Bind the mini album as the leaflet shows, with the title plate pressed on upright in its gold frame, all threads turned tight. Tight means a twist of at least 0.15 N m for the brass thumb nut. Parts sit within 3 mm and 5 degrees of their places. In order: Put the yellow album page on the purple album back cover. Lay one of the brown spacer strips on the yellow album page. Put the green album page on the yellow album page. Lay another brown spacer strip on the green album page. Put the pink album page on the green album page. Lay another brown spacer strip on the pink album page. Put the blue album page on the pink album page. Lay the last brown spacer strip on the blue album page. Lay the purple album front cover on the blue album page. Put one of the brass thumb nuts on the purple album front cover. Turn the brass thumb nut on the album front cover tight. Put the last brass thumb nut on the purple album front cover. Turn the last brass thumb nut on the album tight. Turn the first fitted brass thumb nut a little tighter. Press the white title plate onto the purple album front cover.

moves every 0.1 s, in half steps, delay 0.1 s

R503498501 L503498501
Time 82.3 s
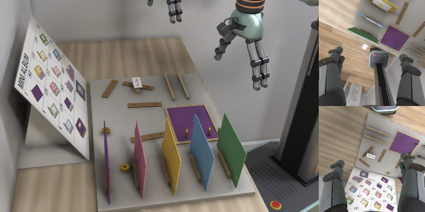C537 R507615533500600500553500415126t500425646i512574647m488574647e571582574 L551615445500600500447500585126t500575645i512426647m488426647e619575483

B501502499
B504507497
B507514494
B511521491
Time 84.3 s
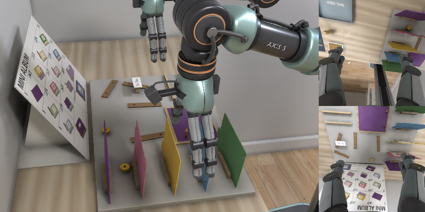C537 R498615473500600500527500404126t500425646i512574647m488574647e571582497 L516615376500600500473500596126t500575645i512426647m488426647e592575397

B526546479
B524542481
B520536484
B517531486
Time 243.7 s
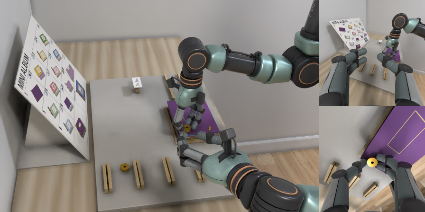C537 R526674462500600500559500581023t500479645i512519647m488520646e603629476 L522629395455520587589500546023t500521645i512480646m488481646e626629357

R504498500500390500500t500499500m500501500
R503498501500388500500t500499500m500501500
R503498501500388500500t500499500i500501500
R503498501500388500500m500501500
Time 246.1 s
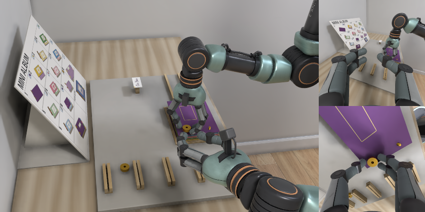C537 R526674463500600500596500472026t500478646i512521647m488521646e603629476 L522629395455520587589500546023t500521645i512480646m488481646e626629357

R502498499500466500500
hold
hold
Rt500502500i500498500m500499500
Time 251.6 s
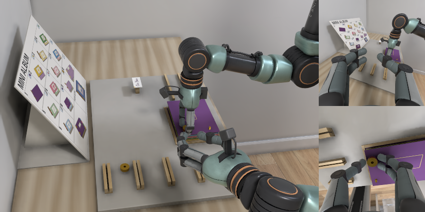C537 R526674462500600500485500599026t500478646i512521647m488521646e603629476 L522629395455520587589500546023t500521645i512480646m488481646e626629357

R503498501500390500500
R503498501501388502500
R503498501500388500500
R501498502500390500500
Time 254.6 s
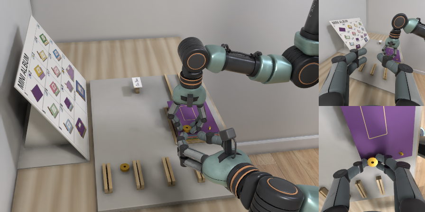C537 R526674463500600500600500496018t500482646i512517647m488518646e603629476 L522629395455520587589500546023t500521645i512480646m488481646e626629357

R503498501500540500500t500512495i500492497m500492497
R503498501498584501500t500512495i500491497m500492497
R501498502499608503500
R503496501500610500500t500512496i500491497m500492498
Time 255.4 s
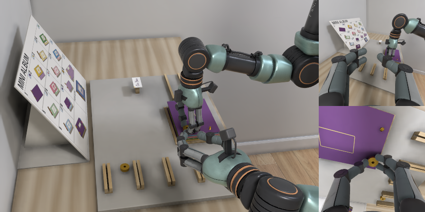C537 R526675463500600500546500411014t500484645i512515646m488516646e603629476 L522629395455520587589500546023t500521645i512480646m488481646e626629357

R502498499500612500500t500509496i500492497m500494498
R502498499500612500500i500493498m500495498
R502498499500610500500t500508497
R502498499500612500500i500494498
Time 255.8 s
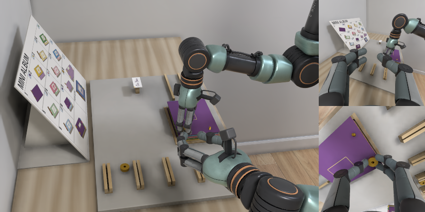C537 R526675463500600500455500411014t500484645i512515646m488516646e603629476 L522629395455520587589500546023t500521645i512480646m488481646e626629357

R502498499500612500500
R502498499500614500500
R502498499501610502500
R500498500501612502500
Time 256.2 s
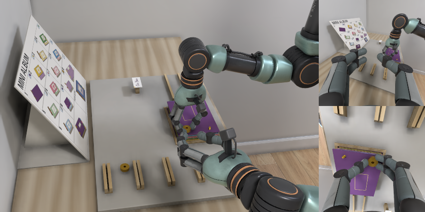C537 R527675463501600500403501474015t500484645i512515646m488516646e604629476 L522629395455520587589500546023t500521645i512480646m488481646e626629357

R500498500500614500500
R500498500500612500500
R500498500500612500500
R500498500500612500500
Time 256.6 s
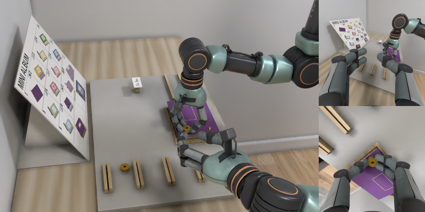C537 R527675462501600500416500555015t500484645i512515646m488516646e604629475 L522629395455520587589500546023t500521645i512480646m488481646e626629357

R501498502500614500500
R501498502501610502500
R501498502501610502500
R501498502500610500500
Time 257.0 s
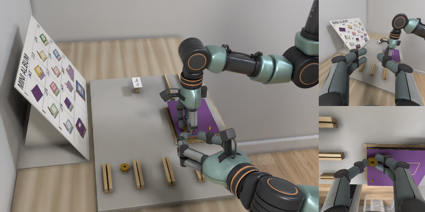C537 R526675462500600500486500599015t500484645i512515646m488516646e604629475 L522629395455520587589500546023t500521645i512480646m488481646e626629357

R501500502500610500500
R501500502500610500500
R501498502500612500500
R501498502500606500500
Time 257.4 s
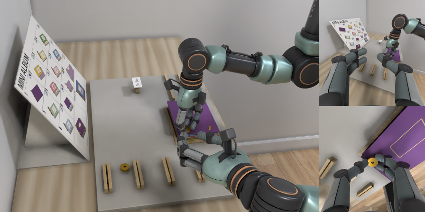C537 R526675462500600500565500576015t500484645i512515646m488516646e603629475 L522629395455520587589500546023t500521645i512480646m488481646e626629357

R501498502500568500500
R503498501500524500500
hold
hold
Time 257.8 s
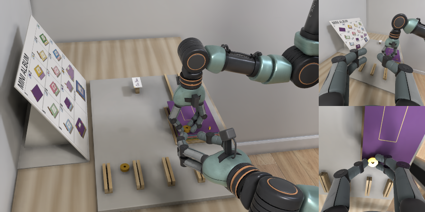C537 R526675462500600500594500535015t500484645i512515646m488516646e603629475 L522629395455520587589500546023t500521645i512480646m488481646e626629357

Rt500504498i500497499m500498499
R503498501500494500500t500501500i500499500m500499500
R503498501500482500500t500499500i500501500m500501500
R503498501498468501500t500498500i500503500m500503500
R503500501498436501500t500497500i500504500m500504500
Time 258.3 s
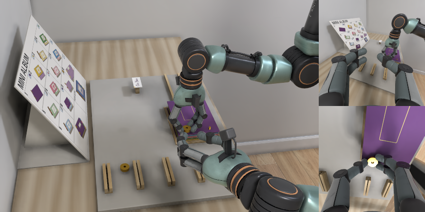C537 R526675462500600500591500540017t500482646i512516646m488516646e603629475 L522629395455520587589500546023t500521645i512480646m488481646e626629357

R502500499500404500500
R502498499500390500500t500498500
R504498498500388500500m500500499
R503498501501390502500m500499500
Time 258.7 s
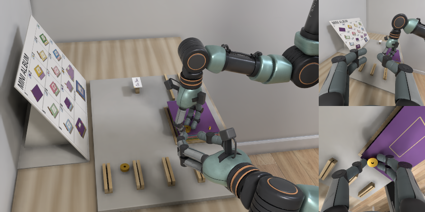C537 R526675462500600500550500587023t500480645i512520646m488520646e603629476 L522629395455520587589500546023t500521645i512480646m488481646e626629357

R503498501501390502500t500499500i500501500m500501501
R503498501500386500500t500499500
R503498501500390500500i500501500
R503498501500390500500t500499500m500501500
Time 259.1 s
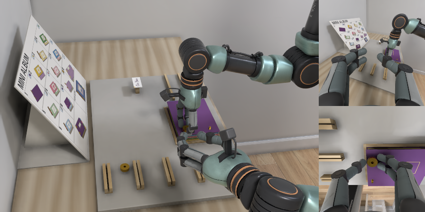C537 R526675462500600500468500595025t500478646i512520646m488520646e604629475 L522629395455520587589500546023t500521645i512480646m488481646e626629357

R503498501500386500500i500501500
R503498501500386500500
R504498503500388500500
R502498504500388500500
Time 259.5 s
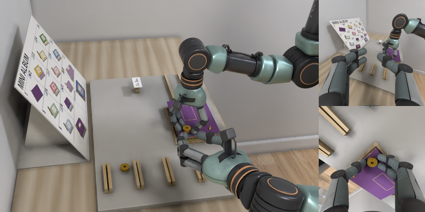C537 R526675462500600500408500540027t500477646i512521646m488521646e604629475 L522629395455520587589500546023t500521645i512480646m488481646e626629357

R501498502500388500500
R501500502500388500500
R501500502500386500500
R501498502500388500500
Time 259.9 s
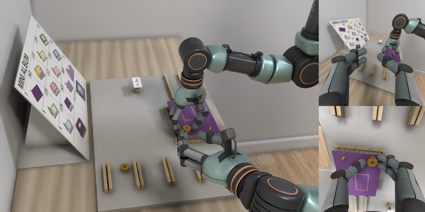C537 R527675463500600500409500458027t500477646i512522646m488521646e604629476 L522629395455520587589500546023t500521645i512480646m488481646e626629357

R501498502500388500500
R501498502500388500500
R500498500500388500500
R500498500500388500500
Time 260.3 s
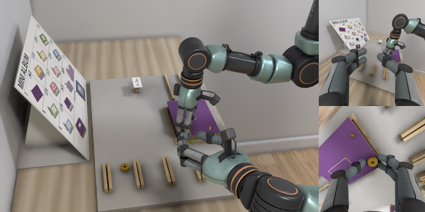C537 R526675463500600500472500404027t500478645i512522646m488521646e604629476 L522629395455520587589500546023t500521645i512480646m488481646e626629357

R500498500500386500500
R500500500500388500500
R500500500500388500500
R502500499500388500500
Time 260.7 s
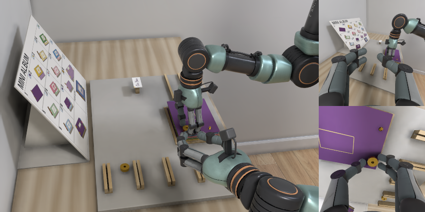C537 R526675463500600500553500415027t500478645i512522646m488521646e603629476 L522629395455520587589500546023t500521645i512480646m488481646e626629357

R502502499500388500500
R502500499500390500500
R502500499500424500500
R502500499500466500500
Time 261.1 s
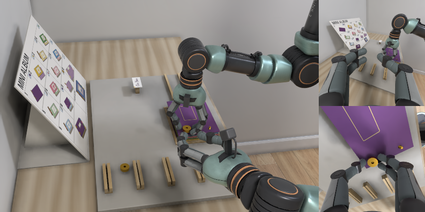C537 R526675463500600500598500482027t500478645i512522646m488521646e603629476 L522629395455520587589500546023t500521645i512480646m488481646e626629357

hold
Rt500499500
Rt500501500i500499500m500499500
Rt500505500i500496500m500496500
hold
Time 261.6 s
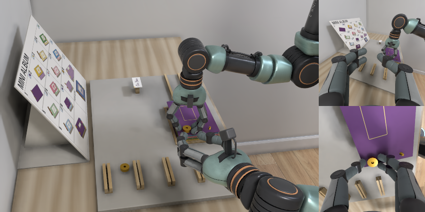C537 R526675463500600500600500497026t500478645i512521646m488521646e603629476 L522629395455520587589500546023t500521645i512480646m488481646e626629357

Rt500505500i500496500m500496500
Rt500505500i500496500m500496500
Rt500505500i500500501m500496500
Rt500502500i500499500m500499500
Rt500510495i500492497m500493497
Rt500519491i500485494m500486494
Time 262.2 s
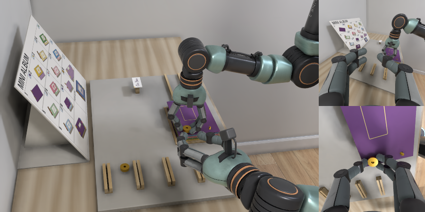C537 R526675463500600500600500497018t500482646i512518647m488517647e603629476 L522629395455520587589500546023t500521645i512480646m488481646e626629357

Rt500523488i500482492m500483492
Ri500483493m500484493
R503500501498534501500i500483493m500484494
R503500501498580501500t500521490
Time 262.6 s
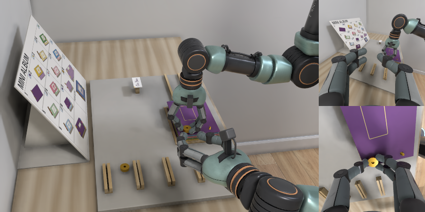C537 R526675462500600500600500497014t500485645i512516646m488515645e603629475 L522629395455520587589500546023t500521645i512480646m488481646e626629357

R503500501500606500500
R503500501500612500500
R503500501500614500500
R503500501500612500500
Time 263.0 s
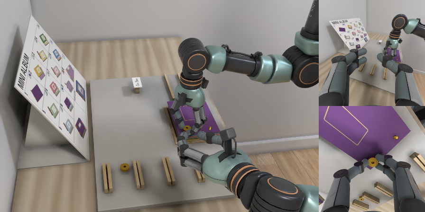C537 R526675463500600500573500432014t500485644i512516646m488515646e603629476 L522629395455520587589500546023t500521645i512480646m488481646e626629357

R503500501500612500500
R502500499498612501500
R502500499498616501500
R504500498500614500500
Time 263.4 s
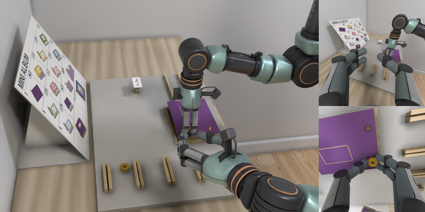C537 R526675463500600500498500400014t500485644i512516646m488515646e604629476 L522629395455520587589500546023t500521645i512480646m488481646e626629357

R504500498500614500500
R501500497500614500500
R501500497498614501500
R501500497498614501500
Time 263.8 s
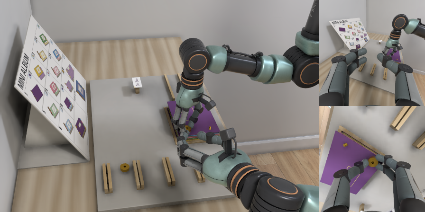C537 R527675463500600501423501436014t500484645i512516646m488515646e604629476 L522629395455520587589500546023t500521645i512480646m488481646e626629357

R499500498500614500500
R499500498500616500500
R499500498501614502500
R499500498499614503500
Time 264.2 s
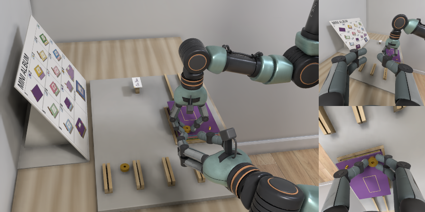C537 R527675462501600500401501516014t500484645i512516646m488515646e604629475 L522629395455520587589500546023t500521645i512480646m488481646e626629357

R498500501498616501500
R498500501500614500500
R498500501500614500500
R498500501500612500500
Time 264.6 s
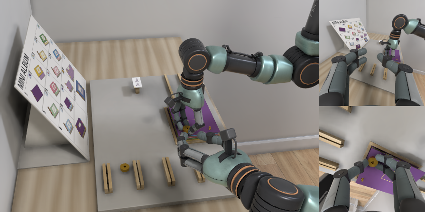C537 R527675462501600500448500585014t500484645i512516646m488515646e604629475 L522629395455520587589500546023t500521645i512480646m488481646e626629357

R498500501500616500500
R499500503501612502500
R499500503501580502500
R503500501498534501500i500487495m500483493
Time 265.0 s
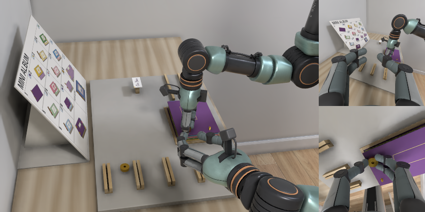C537 R526675462500600500530500596013t500485645i512514645m488515646e603629475 L522629395455520587589500546023t500521645i512480646m488481646e626629357

hold
hold
Rt500519491i500490496m500484494
Rt500509497i500495499m500492498
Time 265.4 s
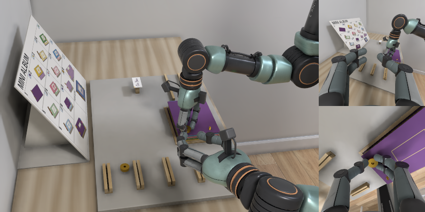C537 R526675462500600500543500590012t500485645i512512645m488516646e603629476 L522629395455520587589500546023t500521645i512480646m488481646e626629357

R503500501500500500500t500499500i500501500m500501500
Rt500498500i500502500m500502500
R503500501t500497500i500503500m500503500
Rt500497500i500504500m500504500
Rt500493500i500509500m500508500
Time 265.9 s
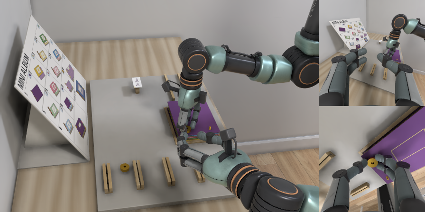C537 R526675462500600500544500590018t500482645i512515646m488518646e603629476 L522629395455520587589500546023t500521645i512480646m488481646e626629357

Rt500491501i500510501m500509501
Rt500491501i500507501m500509501
Rt500497500i500505501m500508501
Ri500504501m500507501
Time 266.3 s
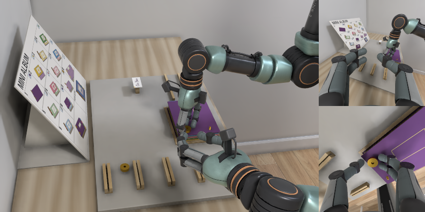C537 R526675462500600500544500590034t500473646i512523646m488525646e603629476 L522629395455520587589500546023t500521645i512480646m488481646e626629357

R503498501i500504501
Rt500501500i500504501m500504501
R503496501m500502501
R503492501m500501501
R501482502i500500501m500497500
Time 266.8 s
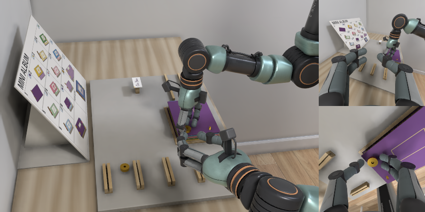C537 R526675462500600500543500590037t500474645i512526647m488530647e603629475 L522629395455520587589500546023t500521645i512480646m488481646e626629357

R500468500500498500500i500498500m500495500
R494462496500482500500
R486466489499460498500
R474474484497434499500
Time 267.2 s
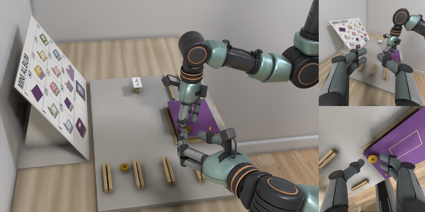C537 R526669462500600500538500592035t500474645i512526647m488526647e602629475 L522629395455520587589500546023t500521645i512480646m488481646e626629357

R465486479497414499500
R462494476496404497500
R464498475495402498500
R463502474494400501500
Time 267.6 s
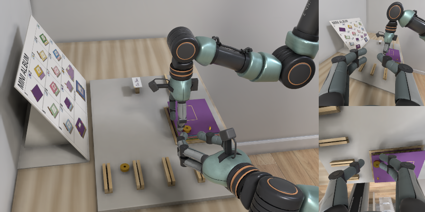C537 R518666457503600498480502598034t500474645i512525647m488525647e593627471 L522629395455520587589500546023t500521645i512480646m488481646e626629357

R461504474495402503500
R460506473495400503500
R459508471495400503500
R461508470495400503500
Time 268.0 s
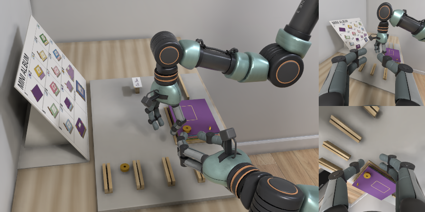C537 R509667451504600497418505557034t500474645i512525647m488525647e583624468 L522629395455520587589500546023t500521645i512480646m488481646e626629357

R460508468495400504500
R459510466496400506500
R458512465498400505500
R458512463498400505500
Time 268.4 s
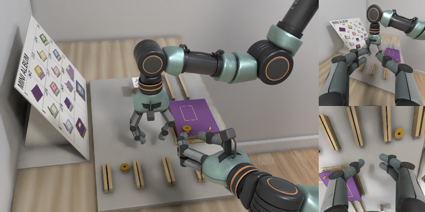C537 R500670444505600497401504485034t500474645i512525647m488525647e575620464 L522629395455520587589500546023t500521645i512480646m488481646e626629357

R456512459499400507500
R456512459499400507500
R458512458501402506500
R466508466501418506500
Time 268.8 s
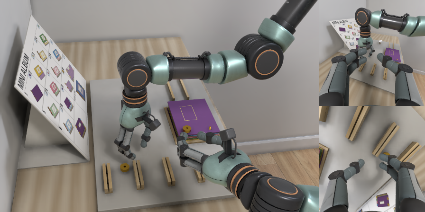C537 R490673436503600499438501422034t500474645i512525647m488525647e565613459 L522629395455520587589500546023t500521645i512480646m488481646e626629357

R478504477502442504500
R488500490501466502500
hold
hold
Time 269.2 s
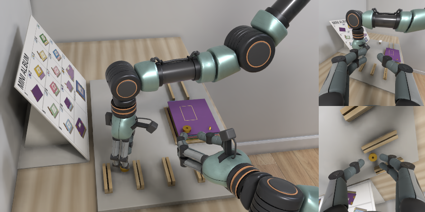C537 R484675430500600501478501403034t500474645i512525647m488525647e559606456 L522629395455520587589500546023t500521645i512480646m488481646e626629357

hold
hold
R501510502
R501522502
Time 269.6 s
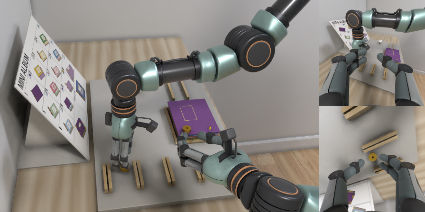C537 R484674430500600500480500402034t500474645i512525647m488525647e559606456 L522629395455520587589500546023t500521645i512480646m488481646e626629357

R501528502
R501528502
R501520502
R503514501
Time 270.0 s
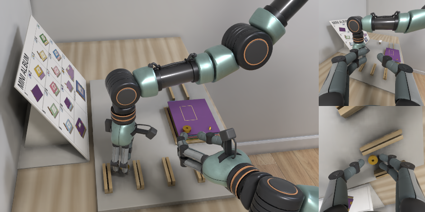C537 R483680430500600501480501402034t500474645i512525647m488525647e557605456 L522629395455520587589500546023t500521645i512480646m488481646e626629357

hold
hold
hold
Rt500504500i500496500m500495500
Rt500512500i500488500m500487500
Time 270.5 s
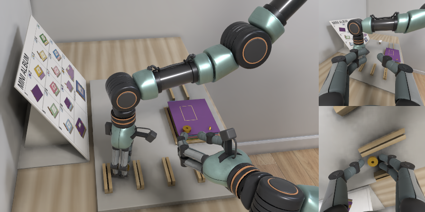C537 R483682430500600500480500402034t500474645i512525647m488525647e556605456 L522629395455520587589500546023t500521645i512480646m488481646e626629357

Ri500488500
Rt500502500i500498500m500496499
Rt500504498i500496498m500494498
Rt500508496i500494497m500492497
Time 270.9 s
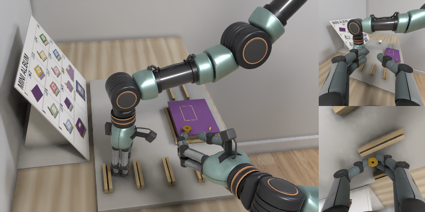C537 R483682430500600500480500402018t500483646i512516647m488518648e556605456 L522629395455520587589500546023t500521645i512480646m488481646e626629357

Rt500510496i500492497m500490497
R504486503
R504470505500496500500
R505450511496484502500
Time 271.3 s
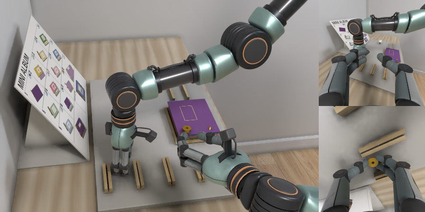C537 R483681430500600500480500402015t500484644i512516646m488516646e557605456 L522629395455520587589500546023t500521645i512480646m488481646e626629357

R514438524493466503500
R534444539493448503500
R552454548493432503500
R570466553495424503500
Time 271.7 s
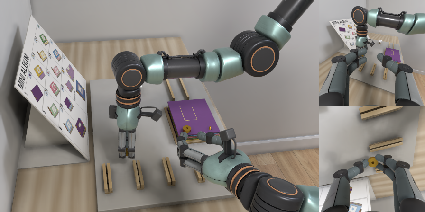C537 R487670435498600496505496400015t500484644i512516646m488516646e565613459 L522629395455520587589500545023t500521645i512480646m488481646e626629357

R587476560498418501500
R597486558500420500500
R604494554503424501500
R607500551505430502500
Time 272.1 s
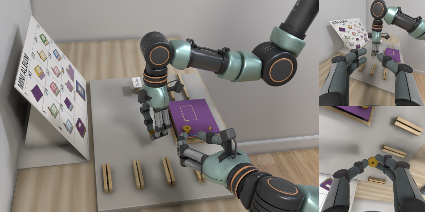C537 R505665447500600493560494420015t500484644i512516646m488516646e581623466 L522629395455520587589500545023t500521645i512480646m488481646e626629357

R608504548505434502500
R608508548505434502500
R609510550508434503500
R589506541506444504500
